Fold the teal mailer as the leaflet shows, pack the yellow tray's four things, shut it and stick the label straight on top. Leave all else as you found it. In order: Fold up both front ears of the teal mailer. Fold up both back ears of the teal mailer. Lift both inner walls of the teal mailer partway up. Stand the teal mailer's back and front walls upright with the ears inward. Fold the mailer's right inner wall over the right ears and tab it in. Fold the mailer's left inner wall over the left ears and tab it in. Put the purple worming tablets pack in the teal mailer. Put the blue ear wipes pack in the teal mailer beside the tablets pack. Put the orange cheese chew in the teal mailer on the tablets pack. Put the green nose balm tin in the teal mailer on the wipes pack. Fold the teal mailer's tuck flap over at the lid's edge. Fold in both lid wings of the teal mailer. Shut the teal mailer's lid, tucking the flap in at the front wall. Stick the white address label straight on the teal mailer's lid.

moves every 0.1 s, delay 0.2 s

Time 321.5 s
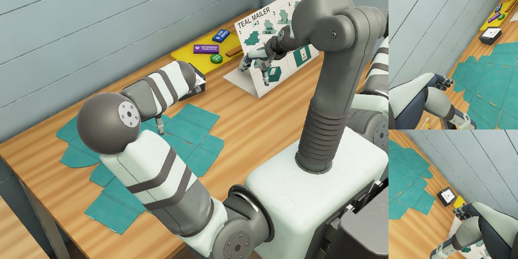C544 R548688503499600500438499578081t513490603i518589604m503590605r489590602e627626468 L473672435500600501563501422081t513510603i518411604m503411605r489410602e470600355

hold
hold
hold
Lt504498501i500498499
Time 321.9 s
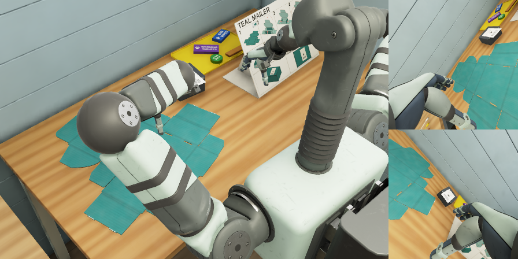C544 R547689504499600500438500578081t513490603i518589604m503590605r489590602e627626468 L472673436500600501563500422081t513510603i518411604m503411605r489410602e470601355

Lt528480501i501489495m500493499r500498499
Lt548454491i503481490m500482495r499490496
Lt546432474i504472480m500473490r497480490
L500500499t515424461m500473487r497477486
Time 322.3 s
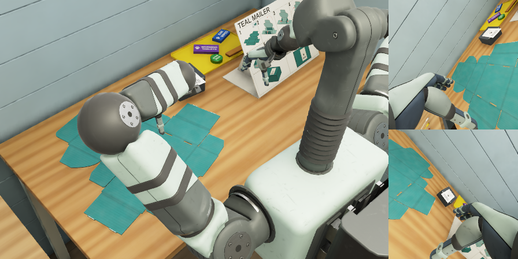C544 R548689504499600500438500578081t513490603i518589604m503590605r489590602e627626468 L472673435500600501563501422079t539494605i519402600m503403604r489407601e470601355

Lt489441466m500481488r497479485
Lm500490492r498487489
Lt487488493i501500499m500497497
Lt494501504i502501501m500519512r500507505
